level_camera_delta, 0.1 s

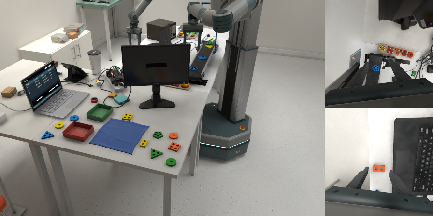R -240 914 2410, 0 100 0, 90 0 -43, 78. L 194 693 1789, 0 100 0, -100 0 0, 78. Base. Camera 970, 0 54 84, 100 0 0

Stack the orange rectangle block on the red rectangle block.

R501502499500500500500 L500500500 B500500500
